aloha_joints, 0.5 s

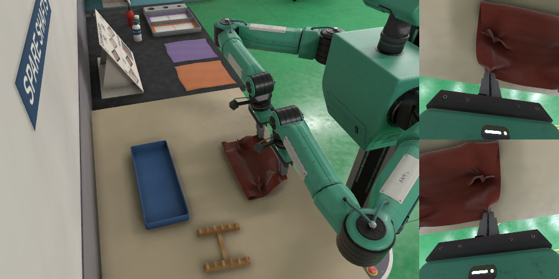R joints 90 36 -93 128 -86 87 -88, 395 -100 56, -10 1 -99, -1 -100 -1, 2. L joints 78 35 -80 127 -90 98 -88, 397 94 57, -11 0 -99, 0 -100 0, 2. Torso joints 602. Base. Camera 845 779 847, -22 -73 -65, -96 28 0
[1.363, 0.603, -1.403, 2.218, -1.575, 1.710, -1.531, 0.02, 1.570, 0.637, -1.623, 2.235, -1.503, 1.520, -1.541, 0.02, 0.602, 0.000, 0.000, 0.000]

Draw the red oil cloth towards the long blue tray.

[1.477, 0.529, -1.461, 1.765, -1.242, 1.778, -1.852, 0.02, 1.560, 0.555, -1.573, 1.779, -1.189, 1.696, -1.885, 0.03, 0.605, 0.000, 0.000, 0.000]
